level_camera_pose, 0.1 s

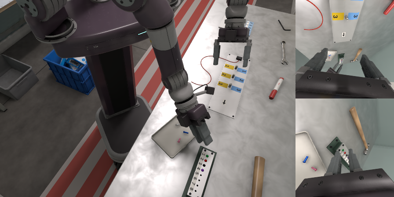R 176 604 266, 45 70 -56, 45 -72 -54, 24. L 303 538 542, -2 78 -63, 82 -35 -46, 94. Camera 691, -1 82 58, 100 1 0
R544651317545570444545428446024 L576635386498578437582465454094

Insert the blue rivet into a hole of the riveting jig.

R543653320540580456574443464024
